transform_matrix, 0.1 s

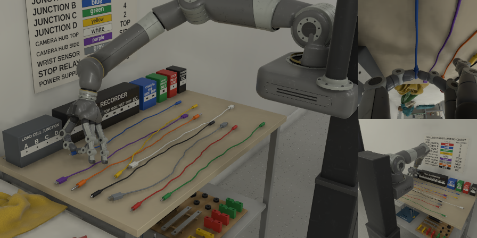R 661 383 40, -10 42 -90, -99 -6 8, 4, tips 0 -17 158, 30 95 176, 0 10 160, -30 94 177. Base. Camera -388 1323 761, 52 -76 -40, -82 -58 3
matrix: 0.023 -0.995 -0.098 0.661 -0.905 -0.062 0.421 0.383 -0.425 0.079 -0.902 0.040; gripper: 0.004; thumb: 0.000 -0.017 0.158; index: 0.030 0.095 0.176; middle: 0.000 0.010 0.160; ring: -0.030 0.094 0.177
base: 0.000 0.000 0.000

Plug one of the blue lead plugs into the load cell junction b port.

matrix: 0.054 -0.992 -0.113 0.649 -0.904 -0.097 0.417 0.387 -0.425 0.079 -0.902 0.020; gripper: 0.000; thumb: 0.000 -0.013 0.156; middle: 0.000 0.003 0.156; ring: -0.030 0.094 0.176
